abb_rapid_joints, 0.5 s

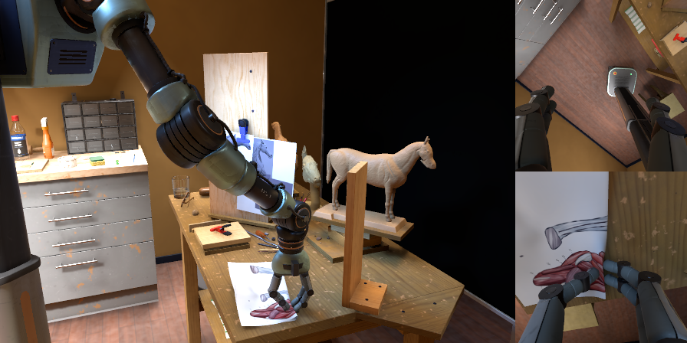R joints -16 38 60 48 -52 32, 242 -547 795, 0 0 -100, 58 -82 0, 6, tips 0 -11 143, 12 11 145, -12 12 145. L joints 14 125 137 -55 76 -51, 313 328 1377, 0 0 -100, 0 -100 0, 126, tips 0 75 145, 12 -74 147, -12 -74 147. Torso joints 939. Camera -561 -846 1353, 87 42 -25, 43 -90 -1
T_ROB_R: MoveAbsJ [-15.8,38.0,60.5,48.4,-52.1,32.2], vmax, fine, tool0;
T_ROB_R: g_MoveTo 5.6;
T_ROB_R: Set_thumb [0.0,-11.3,143.4];
T_ROB_R: Set_index [11.5,11.1,145.2];
T_ROB_R: Set_middle [-11.5,11.7,145.2];
T_ROB_L: MoveAbsJ [13.8,125.0,137.5,-55.2,75.6,-51.4], vmax, fine, tool0;
T_ROB_L: g_MoveTo 126.1;
T_ROB_L: Set_thumb [0.0,75.2,145.4];
T_ROB_L: Set_index [11.5,-74.1,146.5];
T_ROB_L: Set_middle [-11.5,-74.1,146.5];
Set_torso [939.1];

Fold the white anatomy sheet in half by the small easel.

T_ROB_R: MoveAbsJ [-17.2,38.8,62.6,48.7,-52.6,33.5], vmax, fine, tool0;
T_ROB_R: g_MoveTo 40.2;
T_ROB_R: Set_thumb [0.0,-31.1,145.6];
T_ROB_R: Set_index [11.5,26.9,147.1];
T_ROB_R: Set_middle [-11.5,27.2,146.8];
T_ROB_L: MoveAbsJ [13.9,124.8,137.5,-55.3,75.8,-51.4], vmax, fine, tool0;
